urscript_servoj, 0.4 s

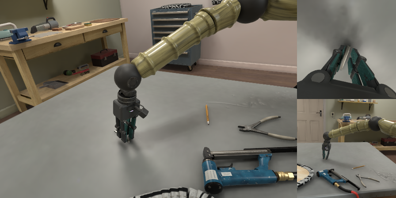R joints 100 28 47 50 -63 -59 -104, 1027 -397 29, 17 -7 -98, 87 48 12, 21. Torso joints 518. Camera 1031 198 481, -15 -87 -47, -97 22 -9
servoj([1.7376, 0.4915, 0.8192, 0.8719, -1.1058, -1.0333, -1.8086])
rq_move(208)
set_torso([0.518])

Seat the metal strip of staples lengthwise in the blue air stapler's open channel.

servoj([1.7338, 0.4907, 0.8180, 0.8700, -1.1051, -1.0294, -1.8093])
rq_move(209)
